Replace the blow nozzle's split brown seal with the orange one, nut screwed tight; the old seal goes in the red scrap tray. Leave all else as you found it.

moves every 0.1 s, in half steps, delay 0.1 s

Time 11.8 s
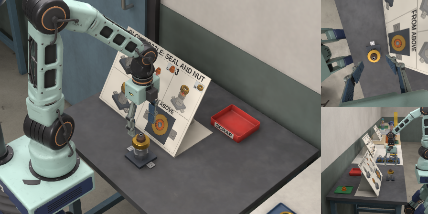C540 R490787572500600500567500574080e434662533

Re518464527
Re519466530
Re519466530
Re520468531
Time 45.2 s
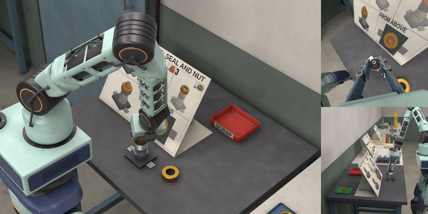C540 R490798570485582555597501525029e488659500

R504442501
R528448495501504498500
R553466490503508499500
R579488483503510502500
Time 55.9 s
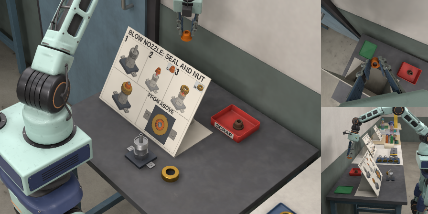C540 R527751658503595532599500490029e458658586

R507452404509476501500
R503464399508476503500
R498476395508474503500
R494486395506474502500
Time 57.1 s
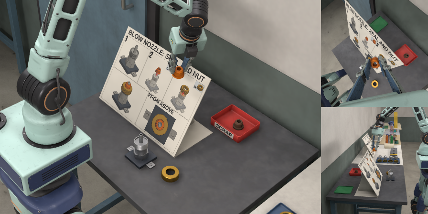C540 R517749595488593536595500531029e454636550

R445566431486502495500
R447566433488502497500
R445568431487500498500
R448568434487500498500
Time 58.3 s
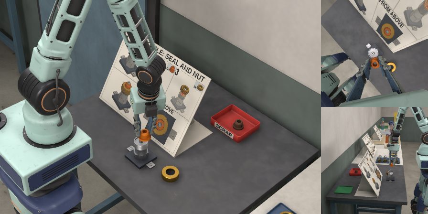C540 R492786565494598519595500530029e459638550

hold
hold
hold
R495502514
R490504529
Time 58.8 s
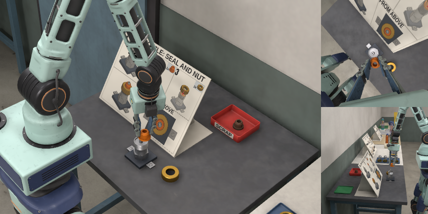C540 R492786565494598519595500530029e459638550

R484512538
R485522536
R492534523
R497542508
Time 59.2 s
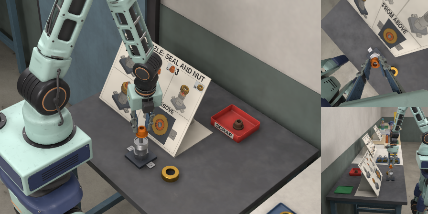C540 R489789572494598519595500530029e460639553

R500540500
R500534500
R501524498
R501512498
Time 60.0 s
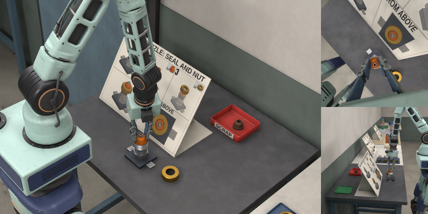C540 R489799573494598520595500530029e471645555

hold
hold
hold
hold
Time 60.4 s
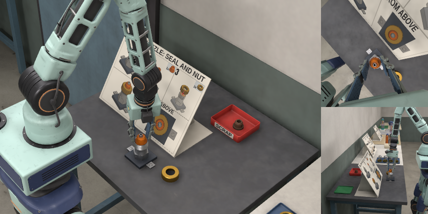C540 R489799573494598519595500530048e471646555

hold
hold
hold
R502482497
R506464487500500500524
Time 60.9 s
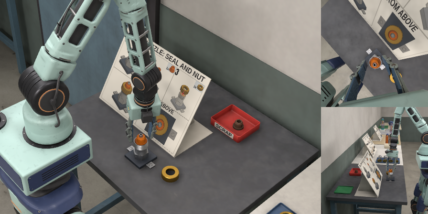C540 R489799572494598519595500530056e471646555

R521448473498496499500
R540444459495492497500
R565466447489486495500
R582494439485482494500
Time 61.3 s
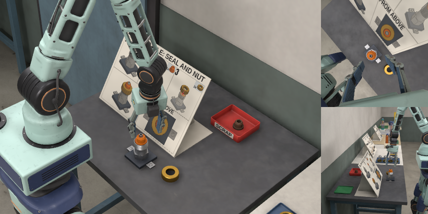C540 R496788566495598517594499534080e462640552

R587520438483480493500
R581538444483480493500
R555564462486482493500
R527586482488484492500
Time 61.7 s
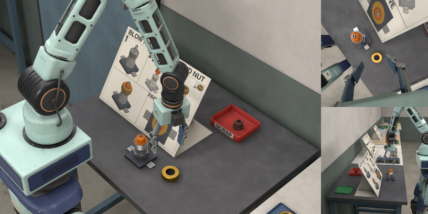C540 R513793553497600505588500548080e470646556

R507578493492490494500
R501552498495494497500
R500524500
R499508502
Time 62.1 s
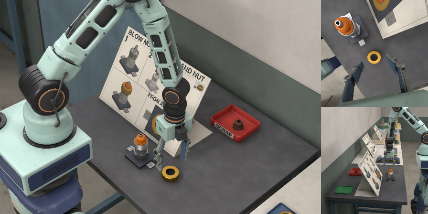C540 R515807552499600500584501554080e482656559

hold
hold
hold
R498516499
R498532499
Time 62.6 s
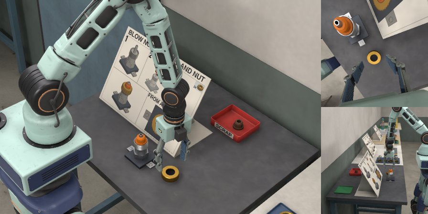C540 R515808552500600500584500554080e483656559

R498542499
R498546499
R500536500
R502522501
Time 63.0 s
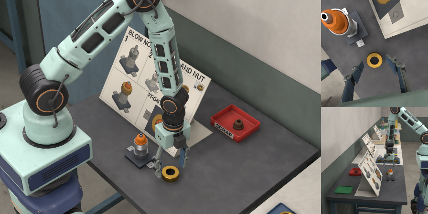C540 R514816552500600500584500554080e490662557

R500510500
hold
hold
R499500502500500500460
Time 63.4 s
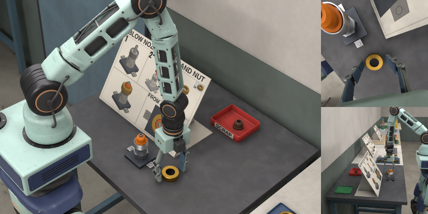C540 R514820551500600500584500554080e492665556

R499500502500500500460
R500500500500500500460
R500500500500500500460
R500500500500500500460
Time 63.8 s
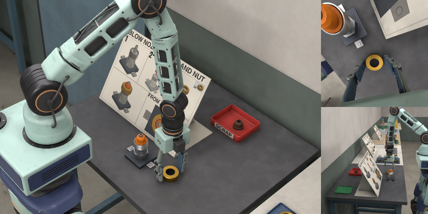C540 R514820552500600500584500554068e492664556

R500500500500500500490
R500500500500500500490
R500500500500500500490
hold
hold
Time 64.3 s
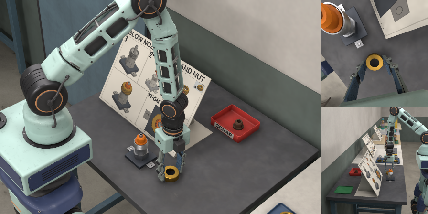C540 R514820552500600500584500554056e492665556

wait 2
R500482500
R500458500
R500428500
R499404502
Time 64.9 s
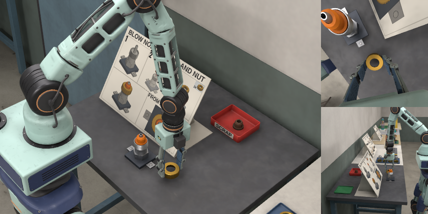C540 R514813552500600500584500554056e489661557

R495392504500498500500
R488398511500494500500
R462422532499484502500
R435452553499474502500
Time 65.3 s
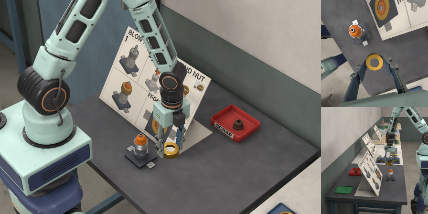C540 R512791553501600501582499557056e470647559

R420482564497468501500e428478521
R419500566499468502500e444490525
R430518557502472501500
R448530542502478501500
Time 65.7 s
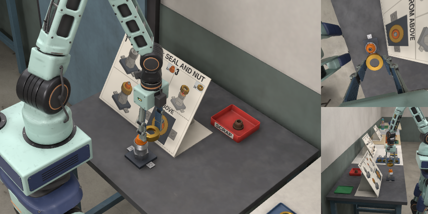C540 R495788567500600499567500574056e455641563

R471532521
R492526509500492500500
R500514500502474501500
R503504499502454501500
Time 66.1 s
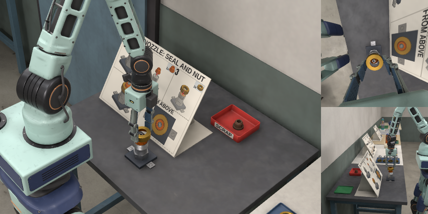C540 R490795572500600500558500581056e456643566

R501498498500444500500
R500498500500446500500
R500498500500468500500
R502500501500488500500
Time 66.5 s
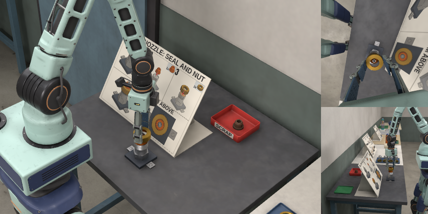C540 R490795572500600500524500597056e459643563

hold
hold
hold
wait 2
R497500498
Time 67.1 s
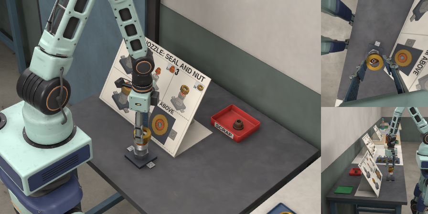C540 R490795572500600500522500598056e459643563

R494504498
R496514499
R496522499
R498524499
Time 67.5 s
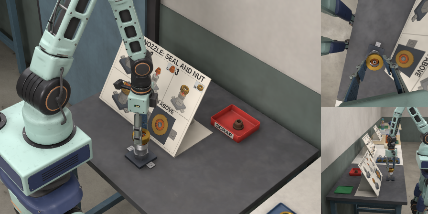C540 R489797571500600500522500598056e461644563

R500522500
R500516500
R500510500
hold
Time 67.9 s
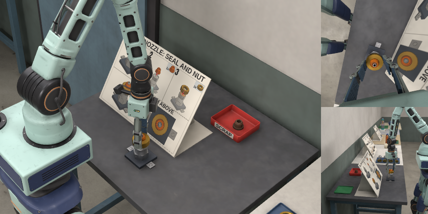C540 R489801572500600500522500598056e466647565

hold
R501504498500544500500
R501504498500590500500
R501504498500606500500
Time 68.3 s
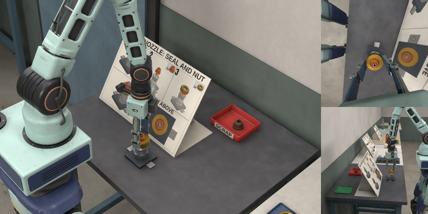C540 R489801572500600500543500590056e465647566

R499504497500606500500
R499504497498606499500
R499504497498608499500
R499504497498610499500
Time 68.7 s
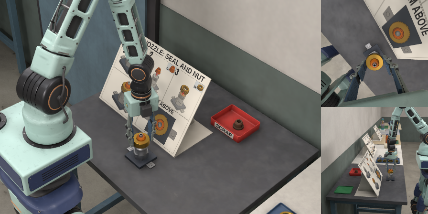C540 R489802572500600500594500533056e461648571

R499504497498608499500
R499504497498608499500
R498504496500608500500
R498504496499608502500
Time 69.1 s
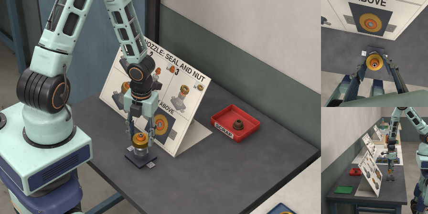C540 R490802572500600500589500454056e456651578

R498504496499608502500
R498504496499610502500
R497504498499608502500
R497504498499606502500e476524535
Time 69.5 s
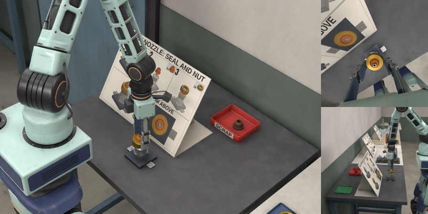C540 R490802572500600500528500404056e451654584

R497504498499608502500
R498504499499608502500
R498504499500608500500
R498504499500608500500
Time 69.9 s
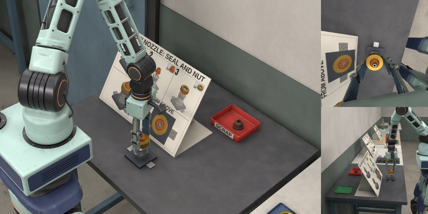C540 R490802571500600500451500413056e447657590

R498502499500608500500
R498502499500608500500e483520522
R498502499500608500500
R500502500500608500500
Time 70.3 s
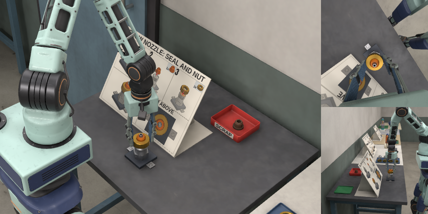C540 R489802571500600500403500476056e443661594

R500502500500606500500
R500502500500608500500e486518517
R500500500500608500500
R500500500500608500500
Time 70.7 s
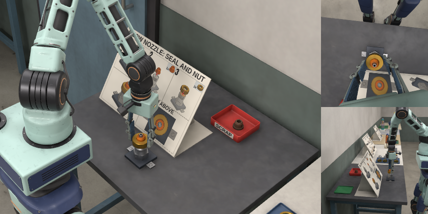C540 R489802571500600500410500543056e440664598

R500500500500606500500e488516514
R501500498500606500500
R501500498500606500500
R501500498500606500500e491514510
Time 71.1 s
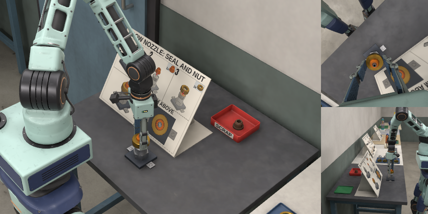C540 R489802572500600500480500598056e438667600

R501500498500598500500
R501498498500562500500
R501498498500522500500
hold
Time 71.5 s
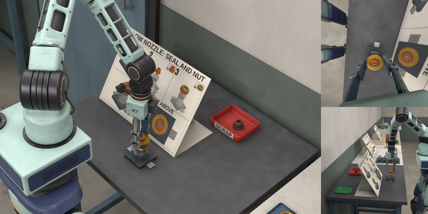C540 R489802572500600500535500594056e436669602

hold
R501500498500498500514
hold
hold
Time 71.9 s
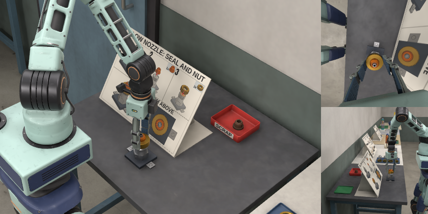C540 R489802572500600500536500593060e436669602

R500500500500500500500
R500500500500492500500
R500500500500454500500
R500500500500414500500e504492493
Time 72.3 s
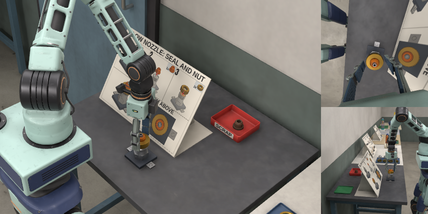C540 R489802571500600500530500595070e436669602

R500500500500396500500
R500500500500392500500e508488491
R500500500500392500500
R500500500500392500500e509488490
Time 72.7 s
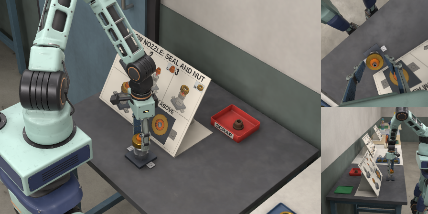C540 R489802571500600500454500589070e438667600

R500500500500390500500
R500500500500390500500
R500500500500392500500e511488488
R500500500500392500500
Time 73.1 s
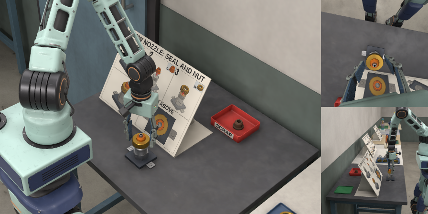C540 R490802571500600500404500526070e441663597

R497500501500392500500
R500498500500392500500
R500500500500390500500e513486487
R500500500500392500500
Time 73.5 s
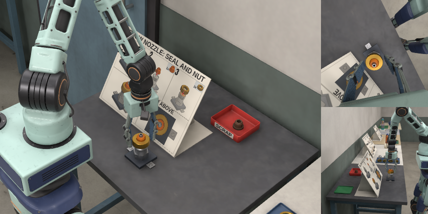C540 R489802571500600500415500448070e444660593

R500500500500392500500
R501500498500392500500
R500500500500392500500
R499500502500394500500
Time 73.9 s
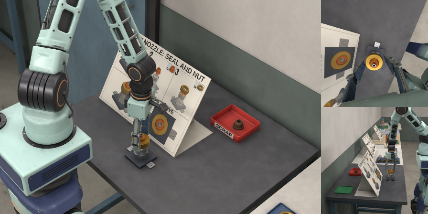C540 R489802571500600500471500404070e448657589

R500500500500394500500
R500500500500392500500
R500500500500392500500e518486473
R500500500500392500500
